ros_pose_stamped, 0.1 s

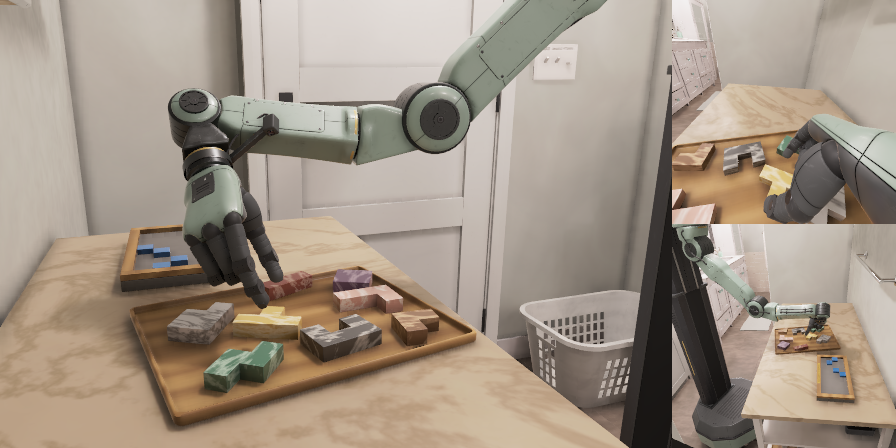R 580 243 69, -47 4 -88, 5 100 2, 43, tips 19 14 148, 19 99 150, 8 53 90, -13 48 80. Base. Camera 455 892 316, 5 -97 -25, -100 -5 -1
pose: {position: {x: 0.5795, y: 0.2425, z: 0.0693}, orientation: {x: -0.023, y: -0.970, z: -0.014, w: 0.240}}
gripper: {position: 0.0428}
thumb: {thumb_x: 0.0191, thumb_y: 0.0139, thumb_z: 0.1485}
index: {index_x: 0.0194, index_y: 0.0988, index_z: 0.1500}
middle: {middle_x: 0.0077, middle_y: 0.0528, middle_z: 0.0896}
ring: {ring_x: -0.0131, ring_y: 0.0481, ring_z: 0.0797}
base: {forward: 0.0000, left: 0.0000, turn_left: 0.000}

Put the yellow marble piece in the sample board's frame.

pose: {position: {x: 0.5799, y: 0.2459, z: 0.0645}, orientation: {x: -0.031, y: -0.966, z: -0.019, w: 0.257}}
gripper: {position: 0.0432}
thumb: {thumb_x: 0.0190, thumb_y: 0.0138, thumb_z: 0.1485}
middle: {middle_x: 0.0077, middle_y: 0.0527, middle_z: 0.0903}
ring: {ring_x: -0.0131, ring_y: 0.0481, ring_z: 0.0792}
base: {forward: 0.0002, left: 0.0000, turn_left: 0.000}
